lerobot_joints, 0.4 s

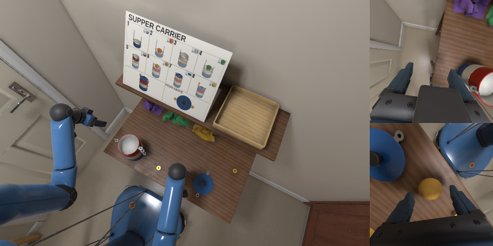R joints -18 -6 100 0 -94 -42, 380 -116 56, 0 0 -100, -87 49 0, 78. L joints 31 -3 120 10 -100 -28, 424 378 193, 33 0 -95, 0 -100 0, 80. Torso joints 796. Base. Camera 293 -184 1037, 36 17 -92, 47 -88 2
{"right_j1.pos": -18.3, "right_j2.pos": -6.3, "right_j3.pos": 100.3, "right_j4.pos": 0.0, "right_j5.pos": -93.9, "right_j6.pos": -42.3, "right_grip.pos": 83, "left_j1.pos": 30.9, "left_j2.pos": -3.4, "left_j3.pos": 120.0, "left_j4.pos": 9.8, "left_j5.pos": -99.9, "left_j6.pos": -28.0, "left_grip.pos": 85, "t1.pos": 795.6, "forward.pos": 0.0, "left.pos": 0.0, "turn_left.pos": 0.0}

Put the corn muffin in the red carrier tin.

{"right_j1.pos": -17.5, "right_j2.pos": -5.9, "right_j3.pos": 94.2, "right_j4.pos": 0.3, "right_j5.pos": -88.3, "right_j6.pos": -42.4, "right_grip.pos": 83, "left_j1.pos": 30.9, "left_j2.pos": -3.4, "left_j3.pos": 120.0, "left_j4.pos": 9.7, "left_j5.pos": -99.9, "left_j6.pos": -28.0, "left_grip.pos": 85, "t1.pos": 795.7, "forward.pos": 0.0, "left.pos": 0.2, "turn_left.pos": 0.0}
